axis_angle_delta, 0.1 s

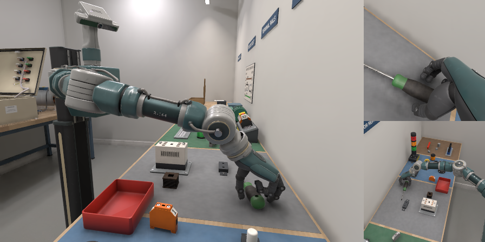R 748 -263 21, -4 13 -99, 97 25 0, 52, tips 15 13 124, 24 80 125, 7 80 125, -10 40 66, -22 39 60. Base. Camera 713 -770 302, -30 94 -19, 95 30 0

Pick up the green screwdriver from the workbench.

position: 0.0 0.1 -0.6; rotation: 0.40 0.41 0.82 0.1; thumb: 0.0 0.0 0.0; index: 0.0 0.0 0.0; middle: 0.0 0.0 0.0; ring: 0.0 0.0 0.0; little: 0.0 0.0 -0.1
base: 0.0 0.0 0.0
